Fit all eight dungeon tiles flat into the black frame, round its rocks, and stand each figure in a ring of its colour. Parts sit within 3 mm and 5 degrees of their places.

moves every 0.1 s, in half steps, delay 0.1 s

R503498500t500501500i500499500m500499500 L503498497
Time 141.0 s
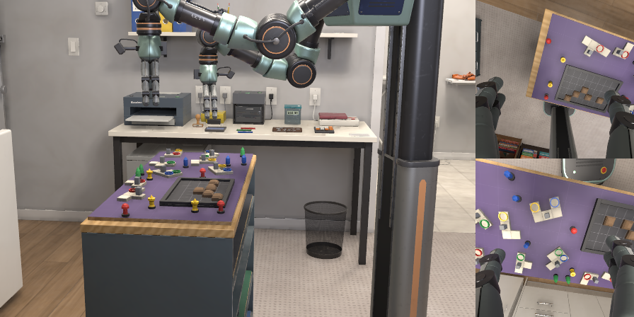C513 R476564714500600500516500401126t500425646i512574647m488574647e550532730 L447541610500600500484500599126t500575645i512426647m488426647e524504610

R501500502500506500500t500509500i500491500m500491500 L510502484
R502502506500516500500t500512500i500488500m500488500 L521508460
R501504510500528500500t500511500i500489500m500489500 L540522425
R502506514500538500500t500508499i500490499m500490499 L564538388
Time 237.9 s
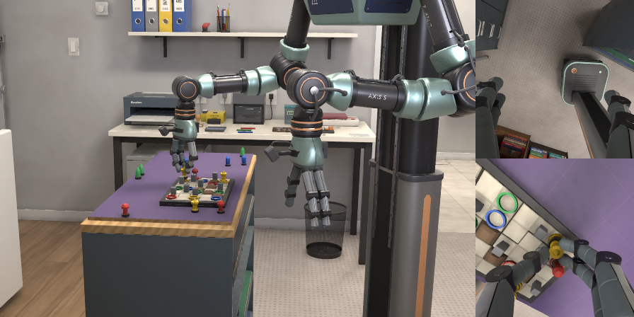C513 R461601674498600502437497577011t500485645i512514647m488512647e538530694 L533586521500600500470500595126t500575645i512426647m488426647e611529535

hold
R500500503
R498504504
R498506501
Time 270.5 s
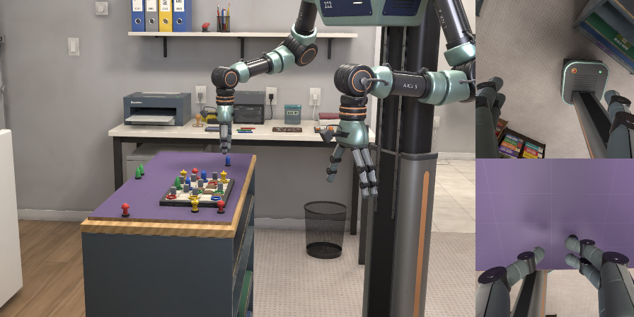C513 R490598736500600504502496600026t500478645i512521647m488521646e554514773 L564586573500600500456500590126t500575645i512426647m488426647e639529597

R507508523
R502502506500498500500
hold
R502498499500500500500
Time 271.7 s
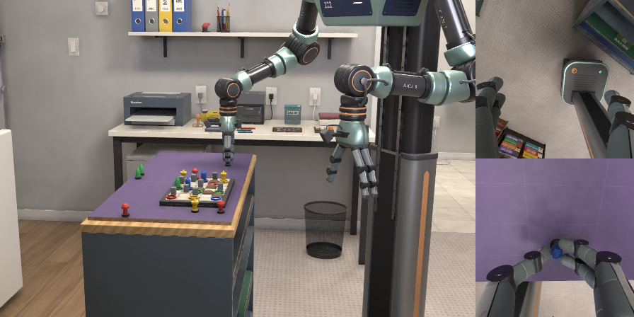C513 R491608742500600503502497600010t500487645i512513646m488514646e556515773 L564586572500600500456500590126t500575645i512426647m488426647e639529597

R502496499t500502500i500495500m500496500
R502490499t500499500i500495500m500501500
R503482500t500502499i500499499m500499499
R502474499t500506498i500498499m500497499
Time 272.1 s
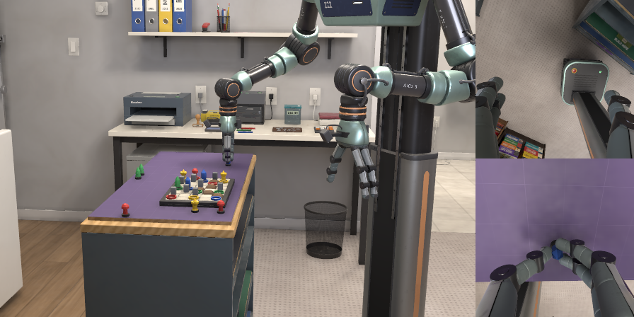C513 R491607742500600503502497600006t500488646i512509647m488512647e555515773 L564586572500600500456500590126t500575645i512426647m488426647e639529597

R501460502t500506498i500498498
R500438500
R501426502t500503499i500496499
R503438500i500497499
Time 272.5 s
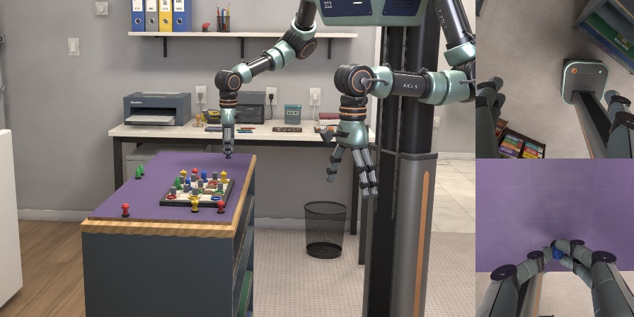C513 R491599742500600504502496600004t500490646i512509647m488513647e553509779 L564586572500600500456500590126t500575645i512426647m488426647e639529597

R503460500
R502480499
hold
Rm500496499
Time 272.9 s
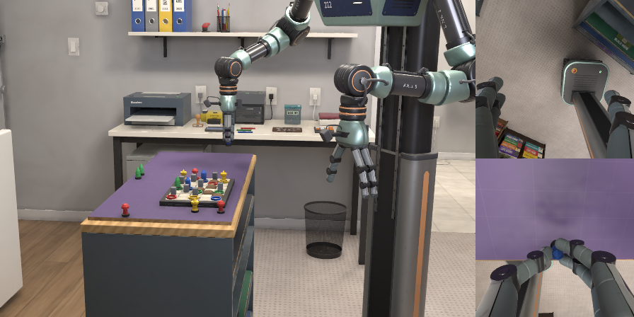C513 R491590742500600503502497600004t500489646i512509647m488512647e548499786 L564586573500600500456500590126t500575645i512426647m488426647e639529597

hold
Rt500504498 B501501502
Rm500496498 B506504511
B515510527
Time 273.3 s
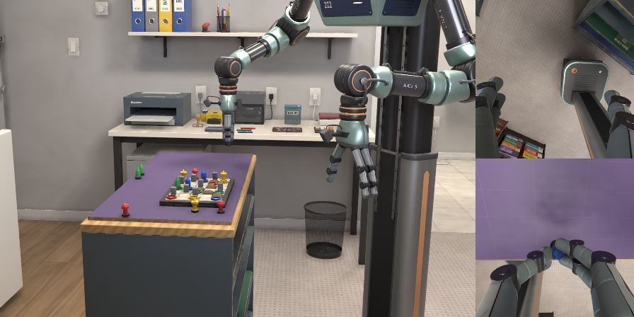C513 R491590742500600503501497600004t500489646i512509647m488512647e547499786 L564586572500600500456500590126t500575645i512426647m488426647e639529597

B524517545
Ri500497499 B531523559
B535527567
B538529572
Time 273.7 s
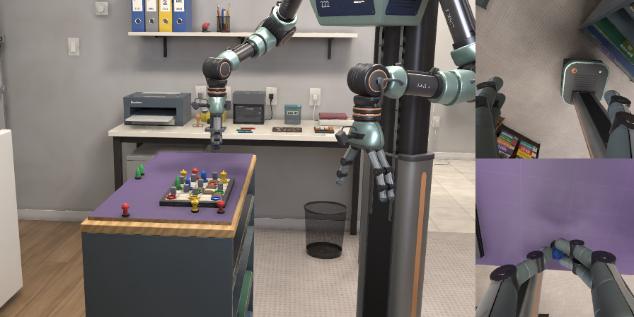C513 R480590721500600503490497599004t500489645i512509647m488512646e531499770 L571585561500600499447501585126t500575645i512426647m488426647e643529593

R503498497 B537528570
B534525565
B528521555
B519514539
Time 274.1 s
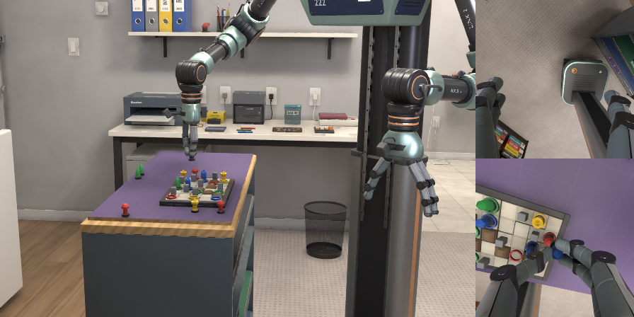C513 R464590677499600504471496596004t500489645i512509647m488512646e504499737 L585586538500600500431500572126t500575645i512426647m488426647e650529586

B511508523
hold
hold
hold
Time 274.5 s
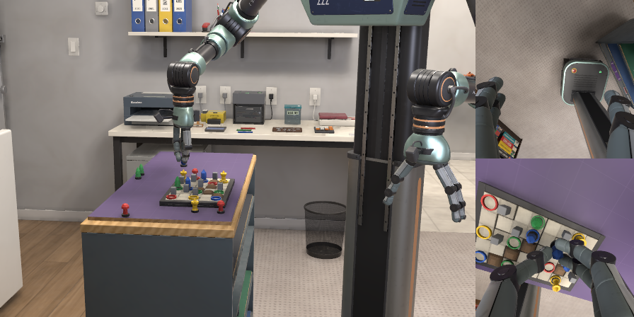C513 R461590661499600504463496593004t500489645i512509647m488512646e496499723 L593586532500600500425500566126t500575645i512426647m488426647e653528584

hold
hold
hold
hold
